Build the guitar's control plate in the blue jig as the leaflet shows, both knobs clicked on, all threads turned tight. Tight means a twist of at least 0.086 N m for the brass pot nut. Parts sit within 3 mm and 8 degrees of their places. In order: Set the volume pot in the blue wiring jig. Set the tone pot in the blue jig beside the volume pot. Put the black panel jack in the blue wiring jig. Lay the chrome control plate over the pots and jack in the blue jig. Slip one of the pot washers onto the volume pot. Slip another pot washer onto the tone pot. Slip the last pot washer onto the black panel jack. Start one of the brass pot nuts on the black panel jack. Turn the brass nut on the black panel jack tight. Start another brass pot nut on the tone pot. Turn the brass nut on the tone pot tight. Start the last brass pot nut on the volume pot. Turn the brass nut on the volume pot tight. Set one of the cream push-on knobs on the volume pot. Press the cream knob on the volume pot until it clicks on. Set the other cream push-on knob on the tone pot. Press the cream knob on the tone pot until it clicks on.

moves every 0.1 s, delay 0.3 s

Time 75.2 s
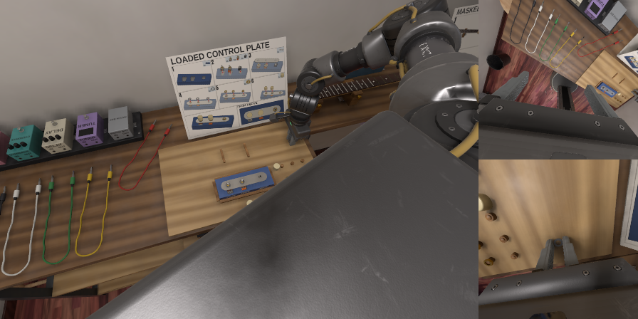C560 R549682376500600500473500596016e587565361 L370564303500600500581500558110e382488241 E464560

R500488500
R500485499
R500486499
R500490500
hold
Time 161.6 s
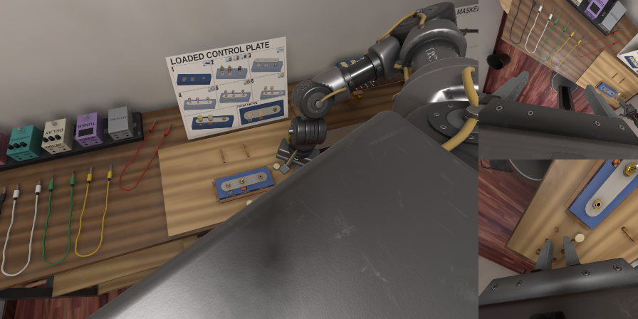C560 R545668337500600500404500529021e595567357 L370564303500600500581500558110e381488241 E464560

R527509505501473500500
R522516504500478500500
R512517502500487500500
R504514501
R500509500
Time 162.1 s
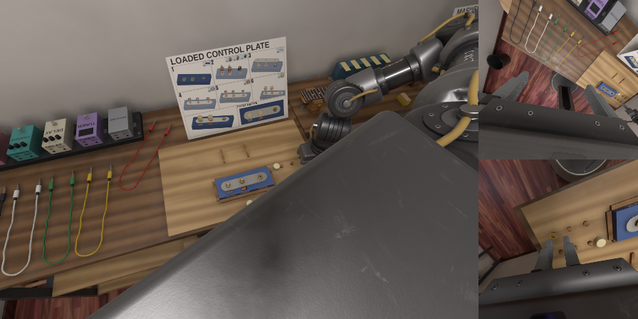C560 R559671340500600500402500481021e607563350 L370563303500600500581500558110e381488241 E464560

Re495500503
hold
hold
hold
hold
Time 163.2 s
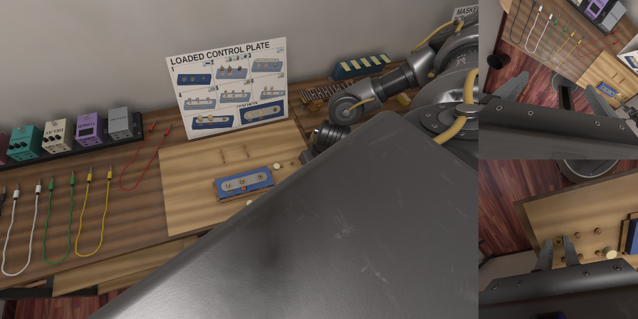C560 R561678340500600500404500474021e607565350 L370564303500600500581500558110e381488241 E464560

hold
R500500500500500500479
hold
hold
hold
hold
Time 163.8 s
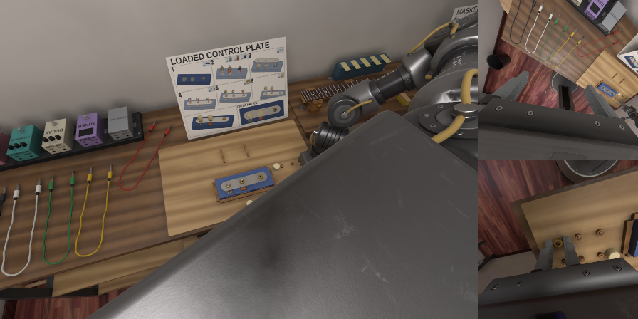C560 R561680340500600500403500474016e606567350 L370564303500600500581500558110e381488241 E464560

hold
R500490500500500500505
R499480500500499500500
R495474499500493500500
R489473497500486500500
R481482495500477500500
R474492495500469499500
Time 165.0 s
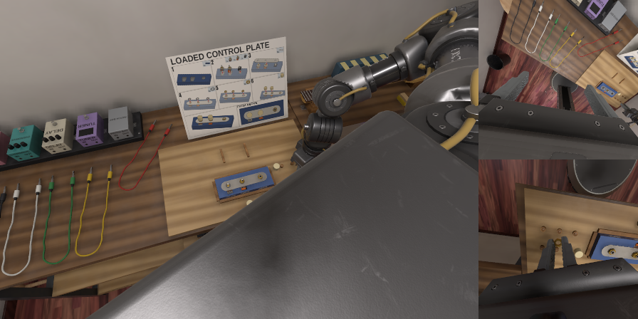C560 R549668338500600500429500430014e597566356 L370564303500600500581500558110e381488241 E464560

R471499494500465500500e464505514
R471499495500465500500e464505512
R471499495500465500500
R471499495500465500500
R471499494500465500500
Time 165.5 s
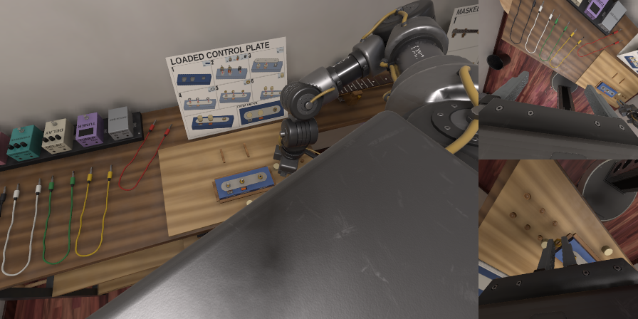C560 R533667335500600500487500401014e578569364 L370564303500600500581500558110e381488241 E464560

R471499494500465500500
R471499494500465500500
R471499494500465500500e463500503
R471499495500464500500e463498502
R471498495500464500500
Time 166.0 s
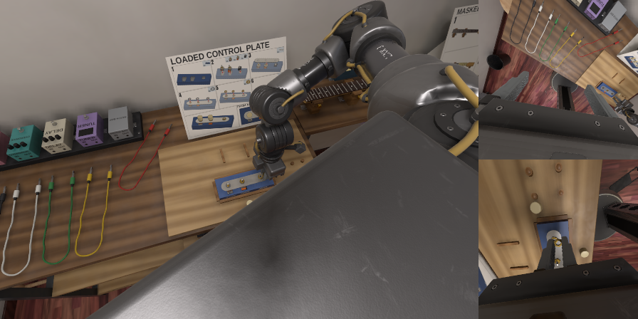C560 R519667332500600500544500410014e562571367 L370563303500600500581500558110e381488241 E464560

R471499494500465500500
R471499494500465500500
R471499495500465500500
R473499495500468500500
R476501495500471500500
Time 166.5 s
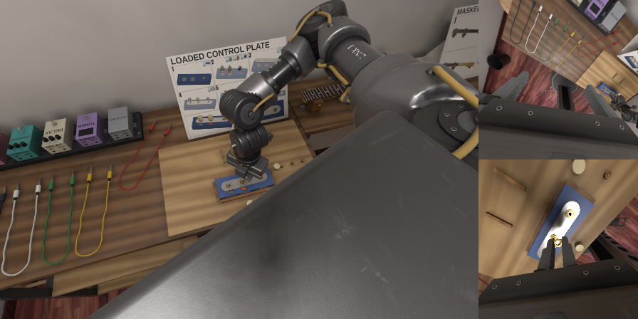C560 R504666329500600500590500456014e543571368 L370564303500600500581500558110e382488241 E464560

R485506497500481500500
R494510499500492500500
R499508500
R500504500500499500500
hold
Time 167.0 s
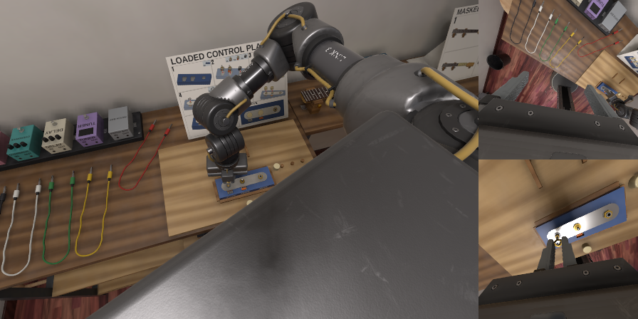C560 R491668327500600500600500509014e530573365 L370564303500600500581500558110e382488241 E464560

hold
hold
hold
hold
hold
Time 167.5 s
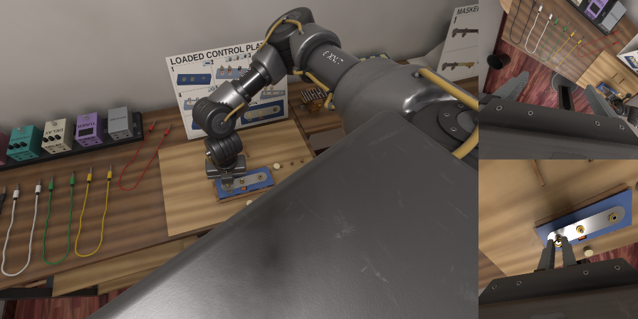C560 R490669327500600500599500511014e529573365 L370563303500600500581500558110e381488241 E464560

hold
hold
R501506500
R501513500
R501513500
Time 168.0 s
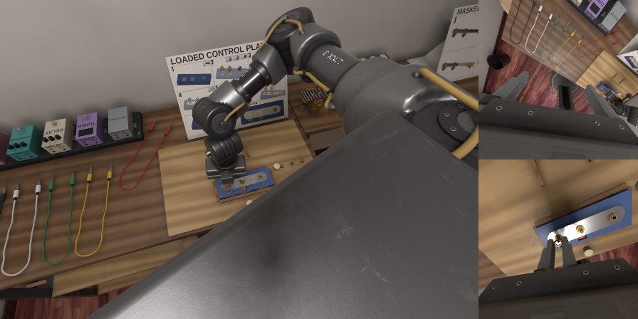C560 R490669327500600500599500511014e529573365 L370563303500600500581500558110e381488241 E464560

R500508500
hold
hold
hold
hold
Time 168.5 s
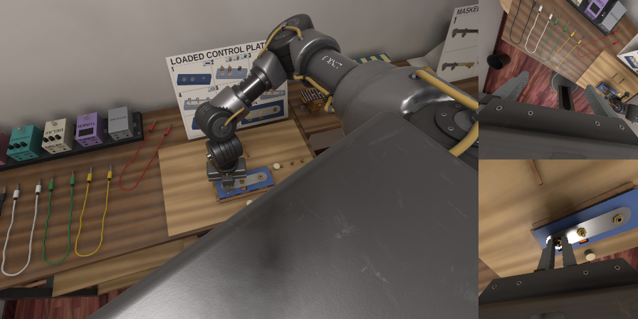C560 R490673327500600500599500511014e529576364 L370563303500600500581500558110e381488241 E464560

R500503501500524501500
R500503501500548501500e505506499
R500503500500558500500
R499503500500558500500
R499503500500559500500
R500503500500559500500
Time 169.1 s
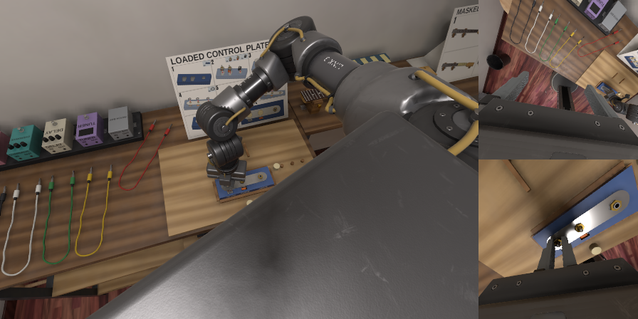C560 R490673327500600500595500467014e531578364 L370563303500600500581500558110e381488241 E464560

R500503501500559500500
R500500501500558500500e500499500
R500500501501558500500e497495501
R500500501501558500500
R499500500500558500500e501503499
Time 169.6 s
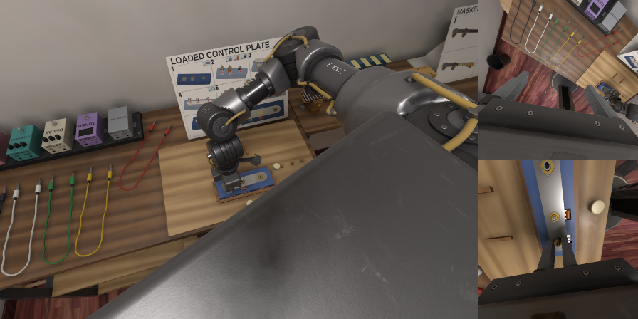C560 R491674327500600499517499401014e534581363 L370563303500600500581500558110e382488241 E464560

R499500500500558500500e496496501
R499500499500558500500
R500500499500558500500
R500500500500558500500e501502499
R501500500500558500500e497495501
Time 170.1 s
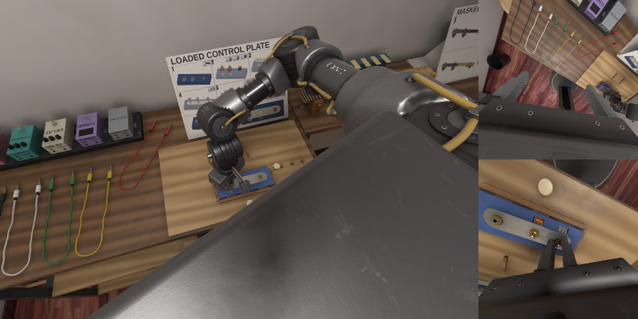C560 R490674327500600500422500437014e533581363 L370564303500600500581500558110e381488241 E464560

R500500501500558500500
R500500501500558500500
R499500500500559499500e497499500
R499500500500558499500e494495501
R500500500500558500500
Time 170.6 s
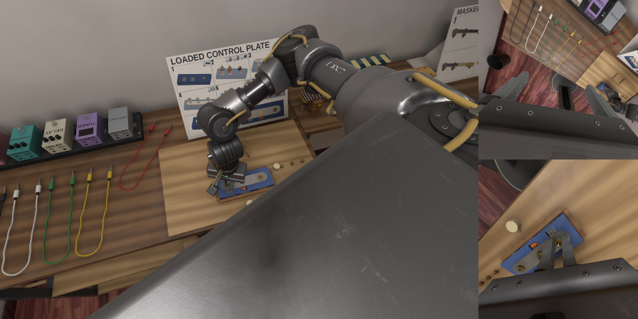C560 R491674327499600500408500539014e534582363 L370564303500600500581500558110e382488241 E464560

R500500500500558500500e503502500
R500500500500558500500e498496501
R500500500500557500500
R500500500500557500500e503504499
R500500499500555500500
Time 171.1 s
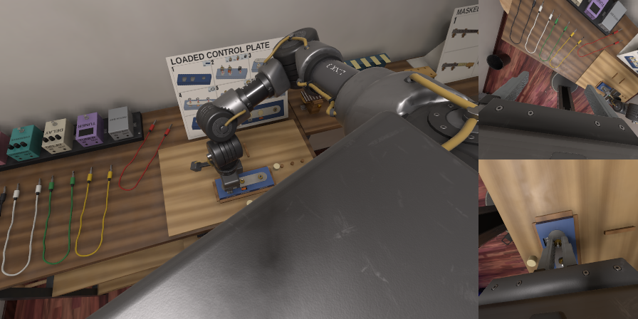C560 R490674327500600500490500599014e533581363 L370564303500600500581500558110e381488241 E464560

R500500500500534500500
R500500500500513500500
hold
hold
R500500499500499501510
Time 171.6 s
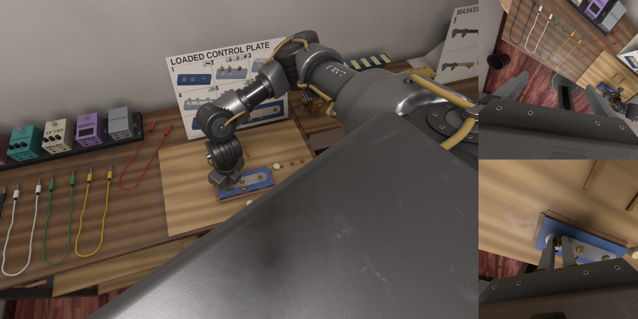C560 R490675327500600500566500576014e534583362 L370564303500600500581500558110e381488241 E464560

R500500499500499501507
R500500500500500500500
R500500500
R500500500500496500500
R500500499500476500500
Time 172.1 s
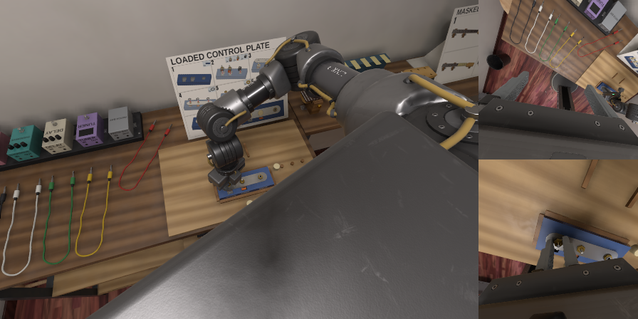C560 R490675327500600500567500574021e534584362 L370564303500600500581500558110e381488241 E464560

R501500500500454500500e495491503
R501500500500443500500
R500499500500441500500
R500500500500440500500
R500500500500441500500e494491502
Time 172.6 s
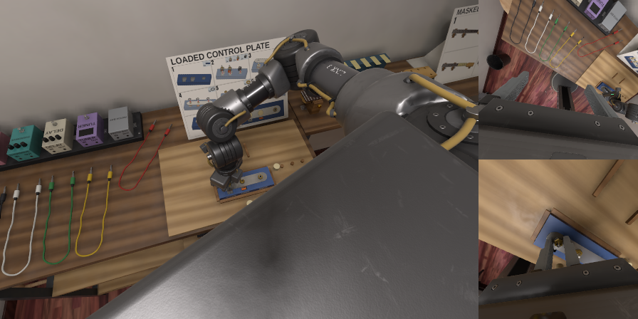C560 R490675327500600500538500592021e533582363 L370564303500600500581500558110e381488241 E464560

R500500500500441500500
R500500500500440500500
R500500500500441500500
R500500500500441500500e492491501
R500500500500441500500
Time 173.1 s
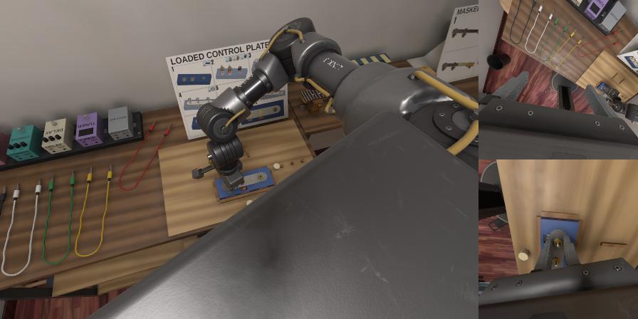C560 R490674327500600500428500569021e530577364 L370564303500600500581500558110e381488241 E464560

R500499500500441500500
R500499500500441500500
R500500500500441500500e492490501
R500500499500440500500
R500500500500440500500
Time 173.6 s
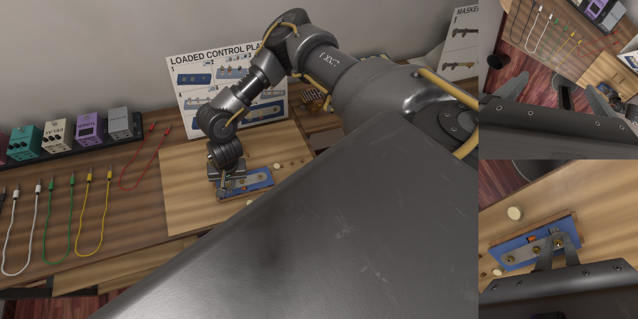C560 R490674327500600500402500478021e527573365 L370563303500600500581500558110e382488241 E464560

R500500500500441500500
R500500500500441501500e501499500
R501500500500441500500
R501500500500441500500e499498500
R500500500500440500500e502502500
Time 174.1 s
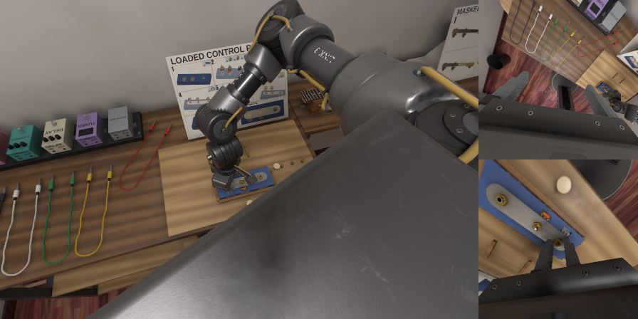C560 R490674327500600500474500403021e523569365 L370563303500600500581500558110e382488241 E464560

R500500500500441500500
R500500500500441500500e500500500
R500499500500445500500e502502500
R500500500500465500500
R500500500
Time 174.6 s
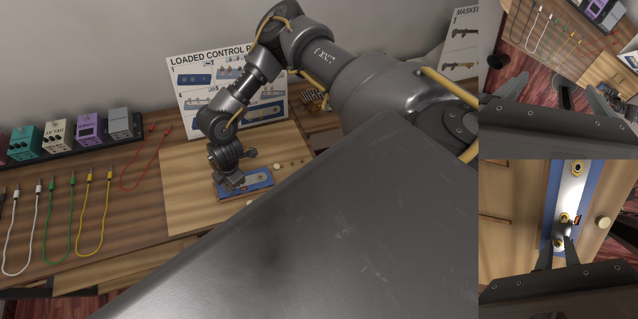C560 R491675327500600500574500433021e524570365 L370564303500600500581500558110e381488241 E464560

hold
hold
R500500500500500500491
hold
hold
hold
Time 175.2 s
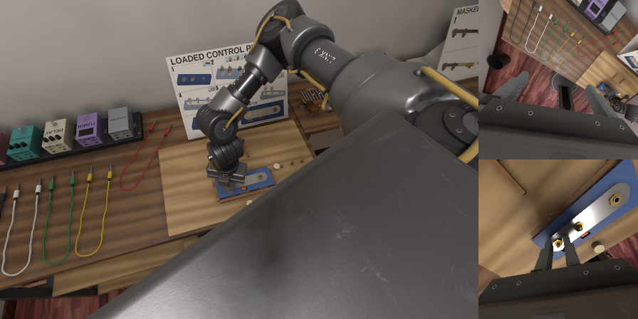C560 R490675327500600500598500479021e524570365 L370564303500600500581500558110e381488241 E464560

R500500500500513500500
R500500500500536500497
R500500500500553500500
R500500499500559500500
R500500499500559500500
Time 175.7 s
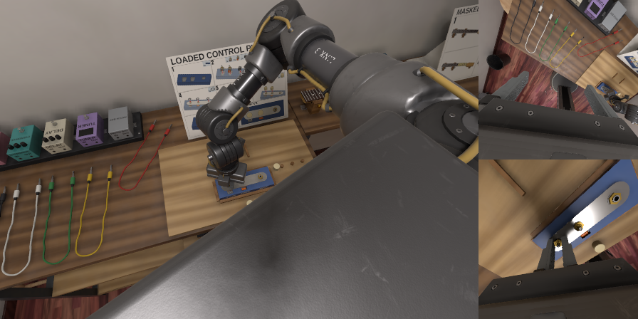C560 R490675327500600500596500472015e524570365 L370564303500600500581500558110e381488241 E464560

R500500500500560500500
R500500500500559500500e506506500
R500500500500559500500
R500500500500559500500
R500500500500558500500
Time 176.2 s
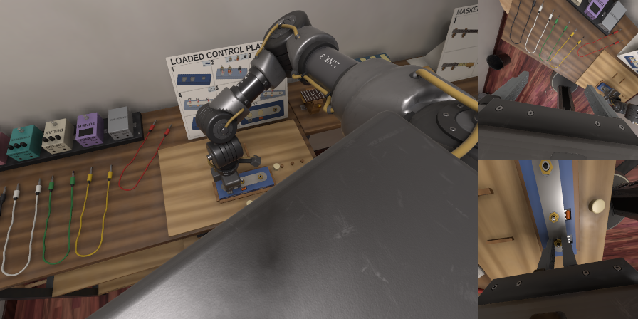C560 R490675327500600500525500403015e528575364 L370564303500600500581500558110e381488241 E464560

R500500500500559500500
R500500500500560500500e504505499
R500500500501560500500
R500500500501559500500
R500500500500559500500
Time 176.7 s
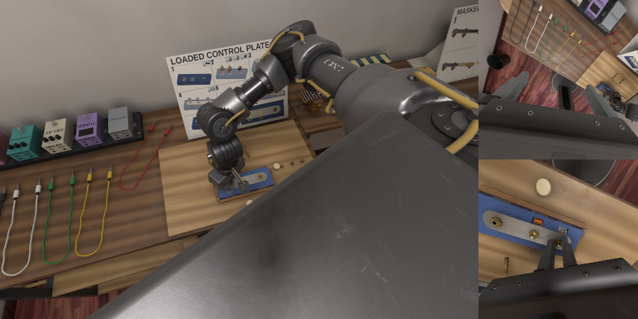C560 R490675327500600500419500442015e532580364 L370564303500600500581500558110e381488241 E464560

R500500500500559500500e499499500
R500500500500559500500e497496501
R500500500500558500500
R500500500500560500500e503504499
R500500500500560500500e498497501
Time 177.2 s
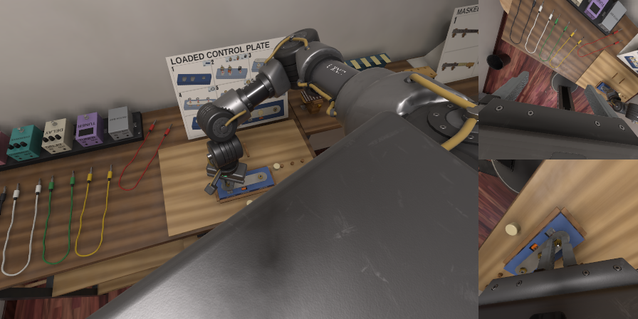C560 R490675327500600500411500545015e533581363 L370564303500600500581500558110e381488241 E464560

R500500500500559500500
R500500500500559500500e502503499
R500500500500559500500
R500500500500559500500e499498501
R500500499500546500500
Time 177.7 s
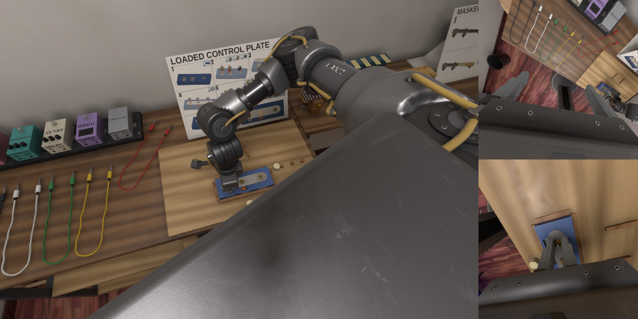C560 R490675327500600500499500600015e534582363 L370563303500600500581500558110e381488241 E464560

R500500499500523500500e498496501
hold
R500500500
hold
R500500500500499500507
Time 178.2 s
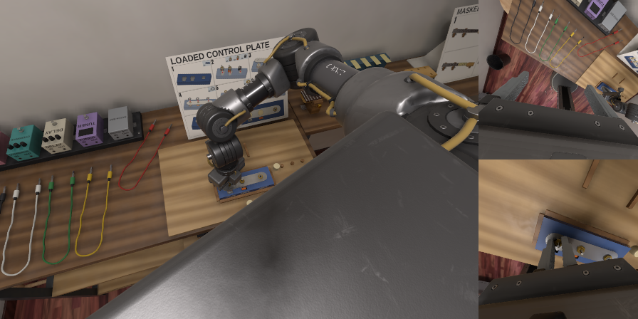C560 R490675327500600500567500574015e533582363 L370564303500600500581500558110e381488241 E464560

hold
R500500500500500500500
hold
R500500500500487500500
R500500500500464500500
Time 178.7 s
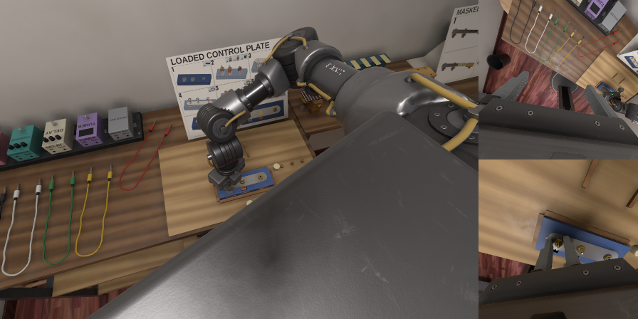C560 R490675327500600500567500575022e533582363 L370564303500600500581500558110e381488241 E464560

R500499500500447500500
R500499500500442500500e493491502
R500500500500441500500
R500500499500440500500
R500500499500440500500
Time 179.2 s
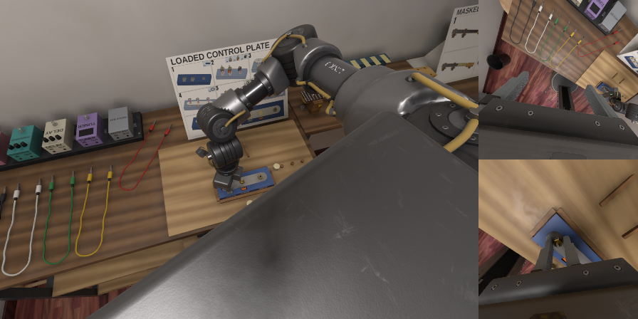C560 R490675327500600500518500598022e532581363 L370564303500600500581500558110e381488241 E464560

R500499500500441500500e493490502
R501500500500442500500
R501500500500441500500
R500500500500440500500e494490502
R500499500500441500500
